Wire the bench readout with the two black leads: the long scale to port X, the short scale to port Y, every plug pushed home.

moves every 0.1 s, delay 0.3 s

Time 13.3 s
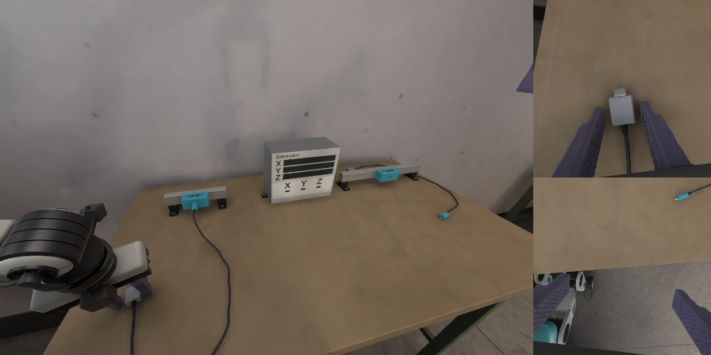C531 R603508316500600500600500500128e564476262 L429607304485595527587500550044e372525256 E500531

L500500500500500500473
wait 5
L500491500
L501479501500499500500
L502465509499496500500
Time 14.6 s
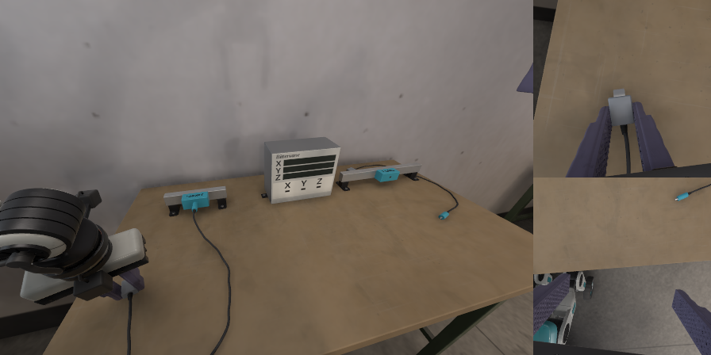C531 R603508316500600500600500500128e564476263 L429598305484595526585500552027e373522256 E500531

L507483534501496501500
L504489523
L502494514502499500500
L501498506
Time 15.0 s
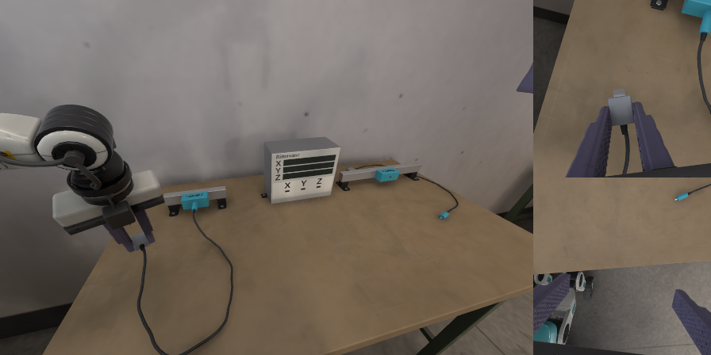C531 R603508316500600500600500500128e564476262 L432582322481595523579501561027e382512265 E500531

hold
hold
L500500500
B500500499
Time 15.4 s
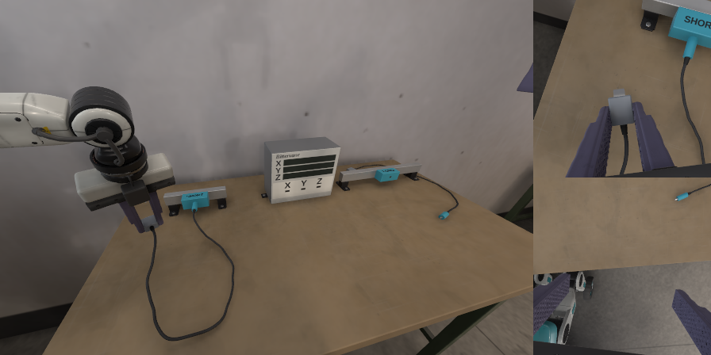C531 R603508316500600500600500500128e564476262 L433579329480595524578500563027e386510268 E500531

B501500493
B502500482
B502500468
R501500499 L501500501 B503500456
R502500499 B504500446
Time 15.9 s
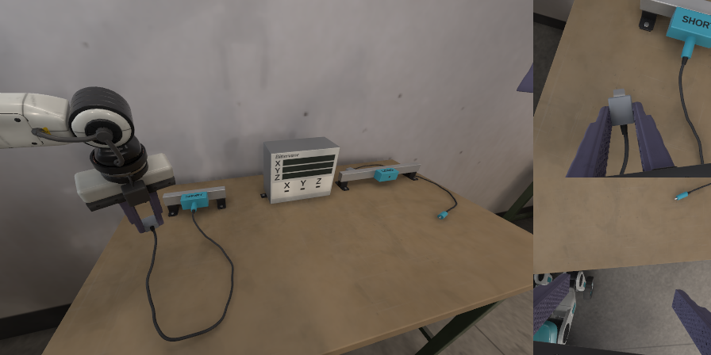C531 R603508316500600500600500500128e564476263 L434579329480595524578500563027e386511268 E500531

R501500500 L501500500 B504500438
L501500500 B505500432
R501500499 B505499429
B505499428
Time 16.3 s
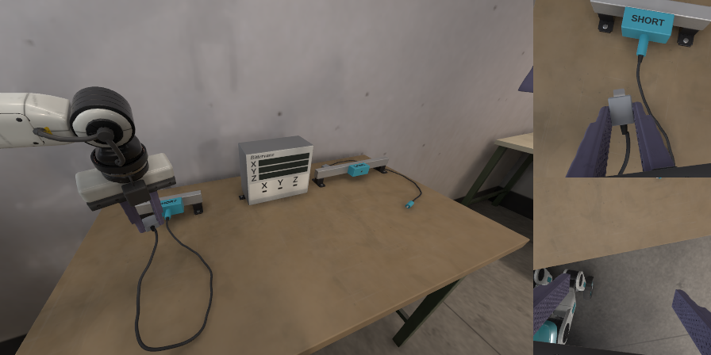C531 R603508316500600500600500500128e564476262 L434579329480595524578500563027e387510269 E500531

L501500500 B505500429
B505500432
B504500439
B504500447
